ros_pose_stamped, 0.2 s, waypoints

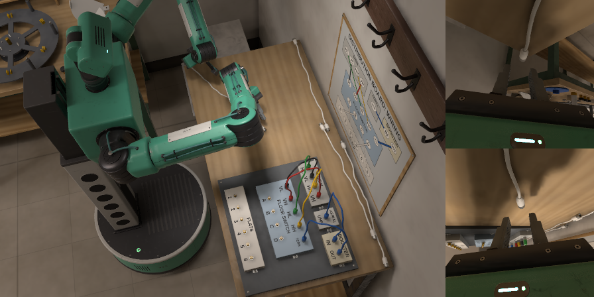R 563 -56 43, 32 -58 -75, 87 49 0, 32. L 364 319 41, -29 59 -75, -89 -45 0, 32. Base. Camera 339 -1004 1542, 4 50 -87, 97 -22 -9
right_pose: {position: {x: 0.5633, y: -0.0562, z: 0.0431}, orientation: {x: 0.473, y: 0.808, z: -0.180, w: 0.303}}
right_gripper: {position: 0.0324}
left_pose: {position: {x: 0.3642, y: 0.3195, z: 0.0413}, orientation: {x: -0.797, y: 0.491, z: 0.297, w: 0.186}}
left_gripper: {position: 0.0319}
base: {forward: 0.0000, left: 0.0000, turn_left: 0.000}

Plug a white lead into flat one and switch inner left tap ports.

left_pose: {position: {x: 0.3641, y: 0.3197, z: 0.0413}, orientation: {x: -0.797, y: 0.491, z: 0.297, w: 0.186}}
